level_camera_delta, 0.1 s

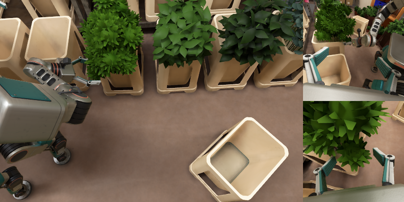R -310 905 553, 72 62 31, 39 1 -92, 120. L -668 654 655, 84 42 -34, -37 0 -93, 144. Camera 1237, -3 92 40, 100 3 0

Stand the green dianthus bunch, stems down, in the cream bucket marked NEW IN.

R508502499499503499460 L500500500500500500500
